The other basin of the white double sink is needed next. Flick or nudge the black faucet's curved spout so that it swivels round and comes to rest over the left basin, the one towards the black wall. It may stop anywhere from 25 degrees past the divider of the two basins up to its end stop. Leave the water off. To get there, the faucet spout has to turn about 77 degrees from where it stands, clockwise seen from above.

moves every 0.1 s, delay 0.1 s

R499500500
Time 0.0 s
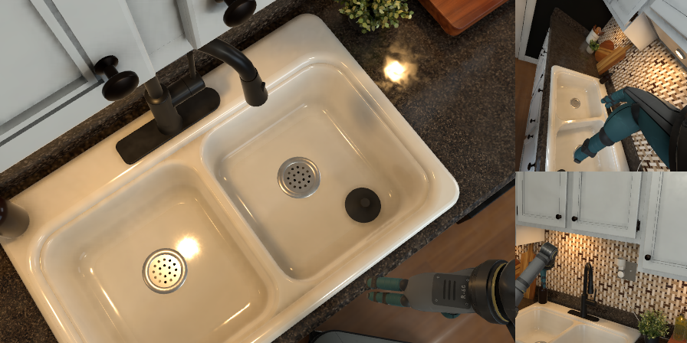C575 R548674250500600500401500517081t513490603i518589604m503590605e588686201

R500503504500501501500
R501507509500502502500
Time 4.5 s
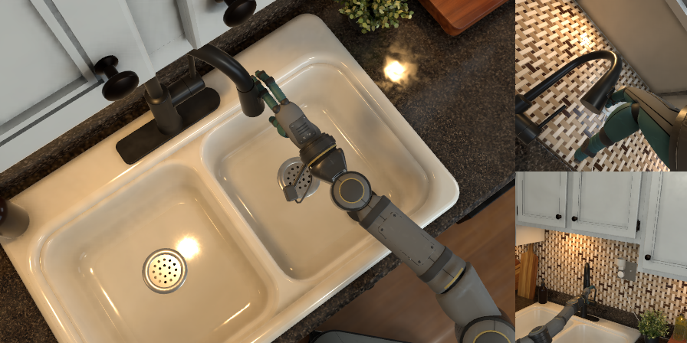C575 R501718332449553568469415543081t513490603i516589604m503590605e591721236

R472500460
R467500460i503501500e495491497
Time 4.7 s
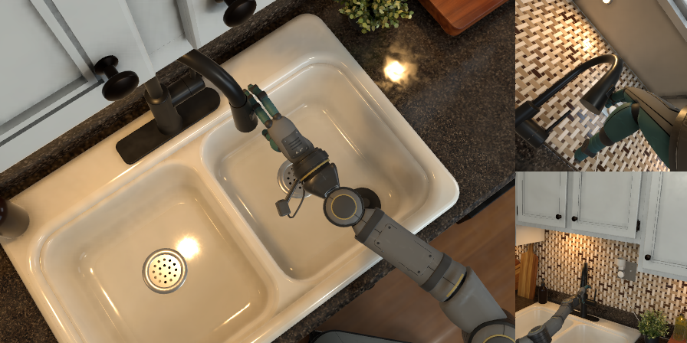C575 R496717325449553568469415542081t513490603i517588604m503590605e592719235

R463501463e489494499
R459501467500499499500e481495500
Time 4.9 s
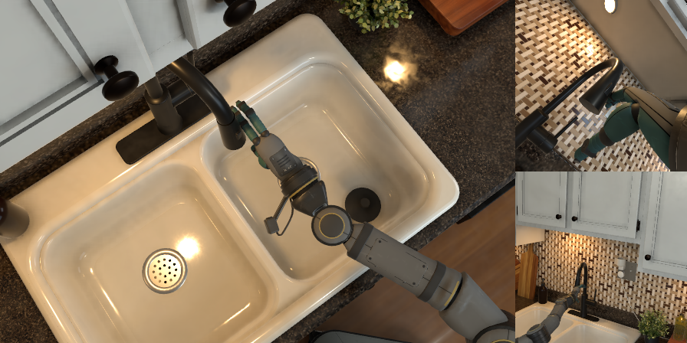C575 R491717318449553568469415542081t513490603i518589604m503590605e590718235

R456501470
R455500475
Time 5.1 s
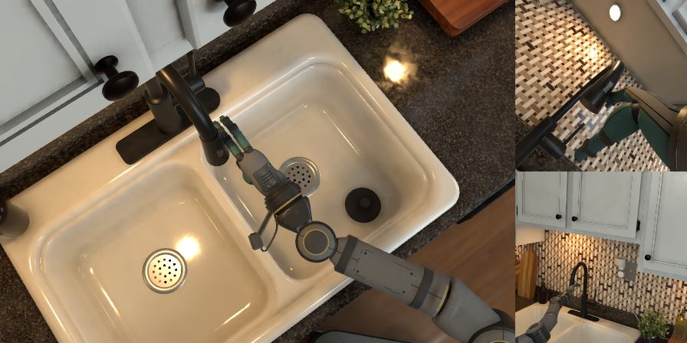C575 R484718312449553568468415542081t513490603i519590604m503590605e586717235

R456500479
R459500485
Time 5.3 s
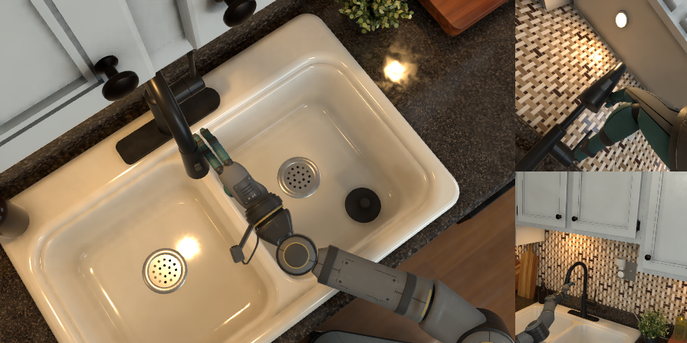C575 R475718308449553567468415542081t513490603i519589604m503590605e580716235

R463500489
R468500493i499500500e472507501
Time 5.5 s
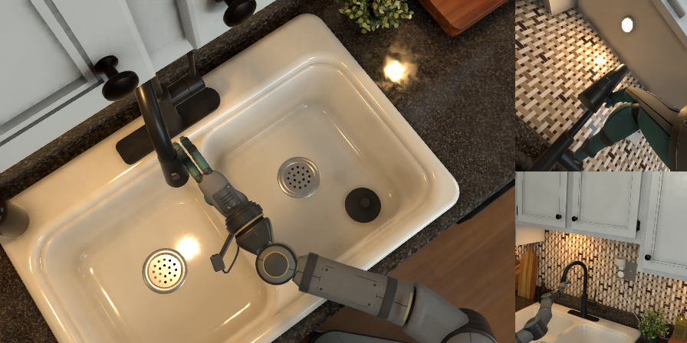C575 R468718305449553567468415542081t513490603i519589604m503590605e574716235

R473500496
R480500498
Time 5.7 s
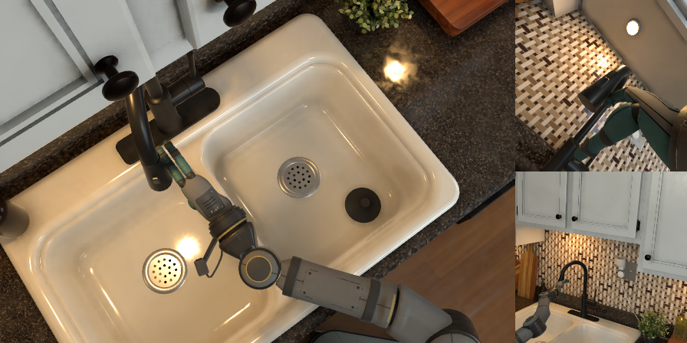C575 R462718304449553567468415542081t513490603i518589604m503590605e569718235

R485500498
R491500499i501500500
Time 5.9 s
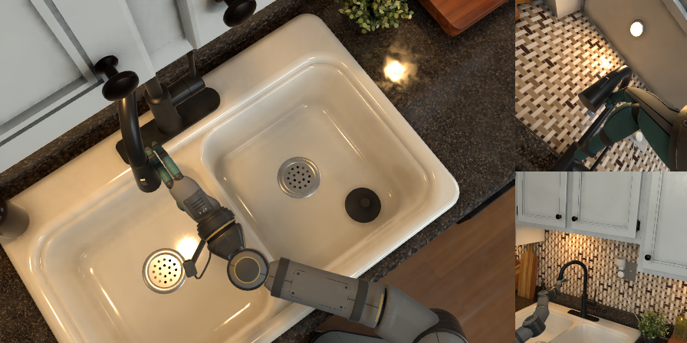C575 R459718304449553567468415542081t513490603i517589604m503590605e566719234

hold
hold
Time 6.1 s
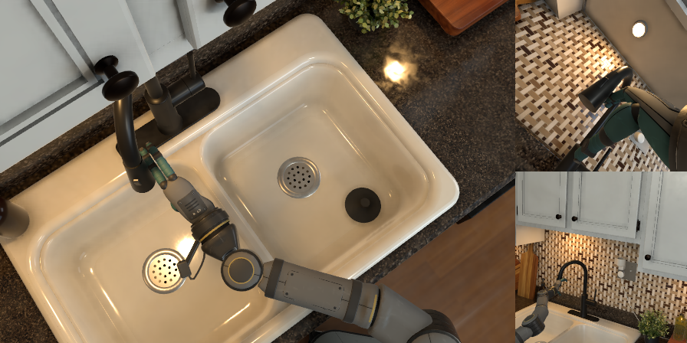C575 R458718304449553567468415542081t513490603i517589604m503590605e565719234

hold
R510500499
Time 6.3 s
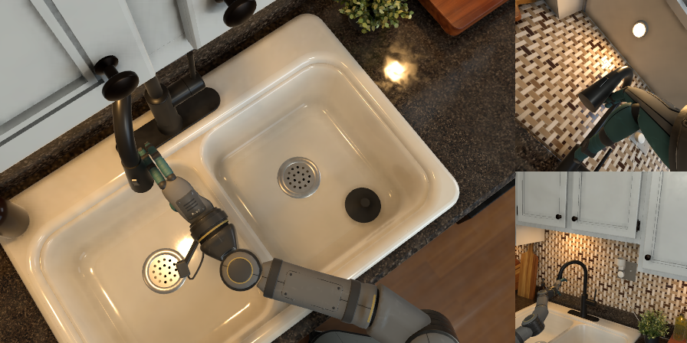C575 R457718304449553567468415542081t513490603i518589604m503590605e565719234

R522500497
R536499491
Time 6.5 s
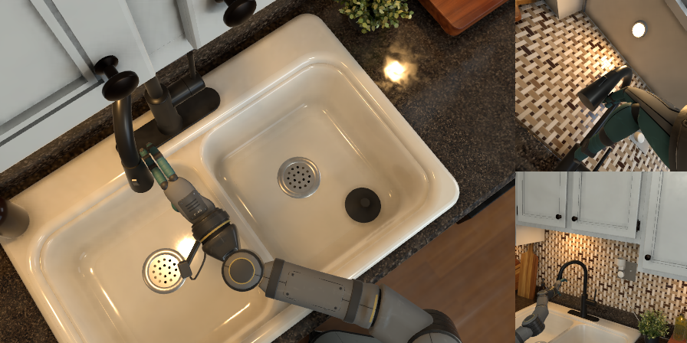C575 R461718303449553567468415542081t513490603i518589604m503590605e569718235

R545499485e549487497
R549499478
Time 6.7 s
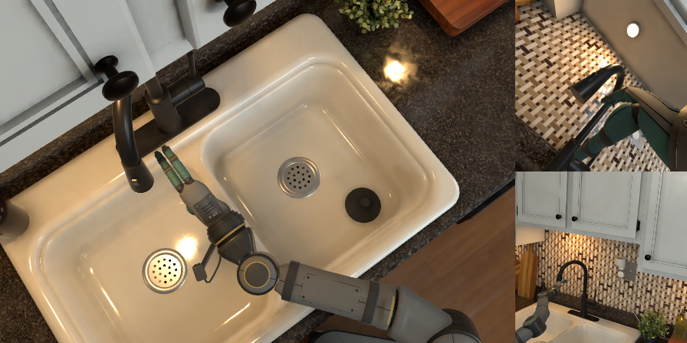C575 R469718301449553567468415542081t513490603i518589604m503590605e578715234

R548500475500500500500
R542500475
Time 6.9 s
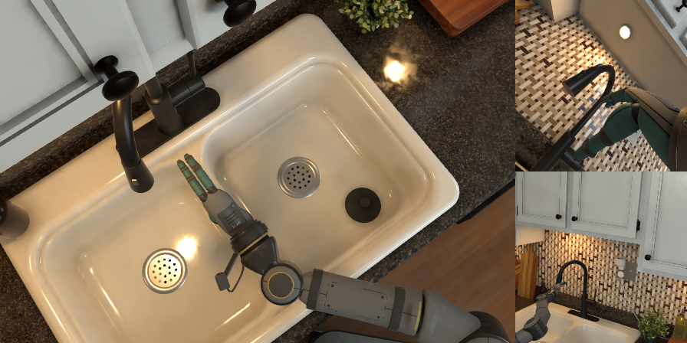C575 R478718296448553568468415542081t513490603i518589604m503590605e588712232

R535500477e538492486
R528500482
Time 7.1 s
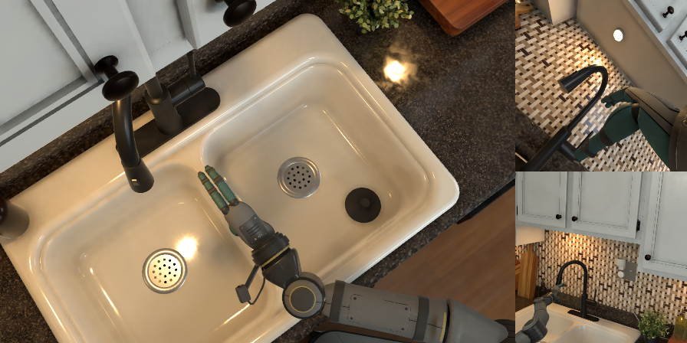C575 R485718292448553568468415542081t513490603i518589604m503590605e595710229

R521500486
R512500492
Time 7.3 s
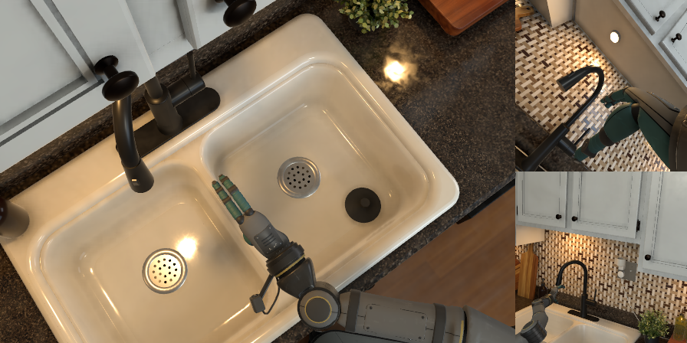C575 R490718289448553567468415542081t513490603i518589604m503590605e600710228

hold
hold
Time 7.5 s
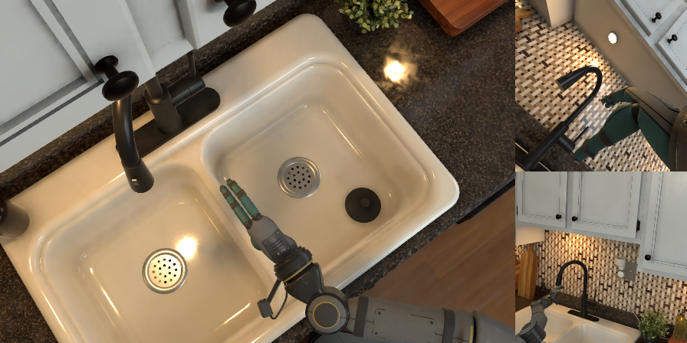C575 R491718288448553567468415542081t513490603i518589604m503590605e601709227

hold
R499500500
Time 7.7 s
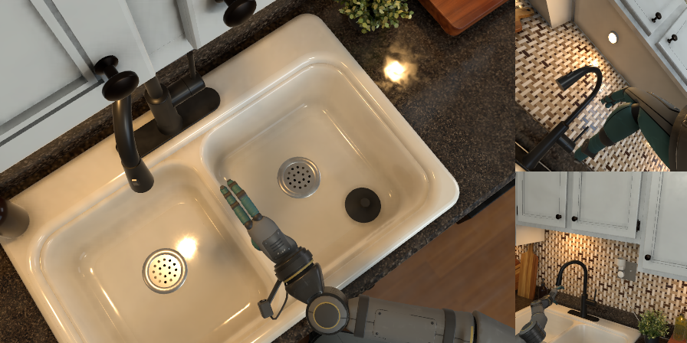C575 R491718288449553567468415542081t513490603i518589604m503590605e601709227

hold
hold
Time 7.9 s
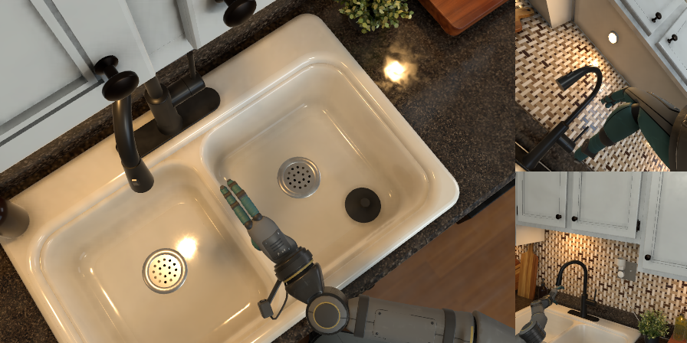C575 R491718288449553567468415542081t513490603i518589604m503590605e601709227

hold
hold
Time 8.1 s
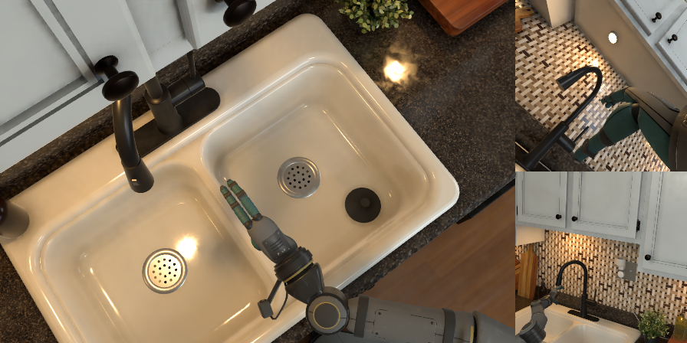C575 R491718288449553567468415542081t513490603i518589604m503590605e601709227

hold
hold
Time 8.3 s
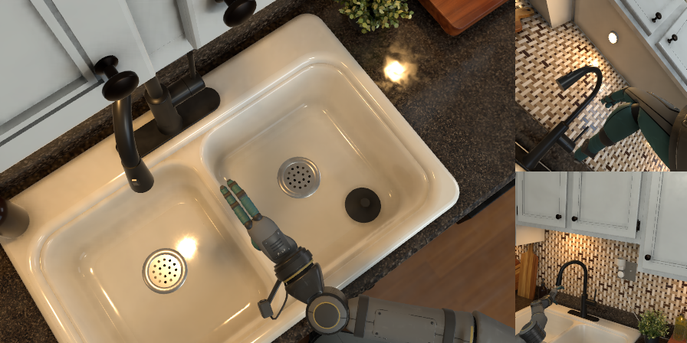C575 R491718288449553567468415542081t513490603i518589604m503590605e601709227

done
